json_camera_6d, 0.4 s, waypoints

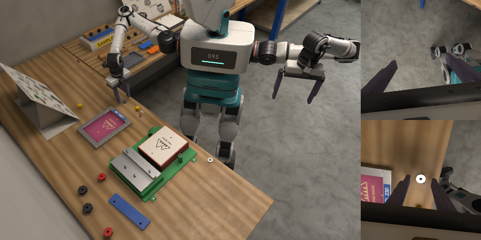R -322 -126 1441, 2 66 75, 69 -55 47, 55. L 460 -93 1050, 2 66 75, -97 -16 16, 128. Base. Camera 1026, -2 -66 -75
{"right": {"position": [-0.322, -0.126, 1.441], "rotation": [-0.727, -0.505, 0.466, 0.686, -0.555, 0.470], "gripper": 0.055}, "left": {"position": [0.460, -0.093, 1.050], "rotation": [-0.226, 0.735, -0.640, -0.974, -0.156, 0.165], "gripper": 0.128}, "base": [0.000, 0.000, 0.000]}

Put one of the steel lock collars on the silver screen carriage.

{"right": {"position": [-0.321, -0.111, 1.457], "rotation": [-0.731, -0.498, 0.466, 0.682, -0.561, 0.470], "gripper": 0.042}, "left": {"position": [0.460, -0.093, 1.050], "rotation": [-0.226, 0.735, -0.640, -0.974, -0.155, 0.165], "gripper": 0.128}, "base": [0.000, 0.000, 0.000]}
